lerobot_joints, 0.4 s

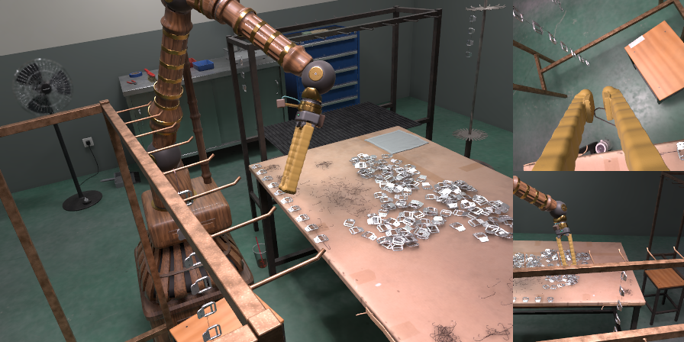R joints -34 21 102 -34 66 -31, 741 282 1044, 22 -47 -85, -95 9 -29, 14. Camera 1716 -97 1625, -86 25 -45, 34 93 -12
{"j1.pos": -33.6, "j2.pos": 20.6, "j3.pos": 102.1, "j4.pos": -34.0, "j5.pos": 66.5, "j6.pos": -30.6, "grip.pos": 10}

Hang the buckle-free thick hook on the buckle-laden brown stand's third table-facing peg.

{"j1.pos": -36.5, "j2.pos": 17.5, "j3.pos": 101.9, "j4.pos": -42.9, "j5.pos": 79.2, "j6.pos": -22.9, "grip.pos": 6}
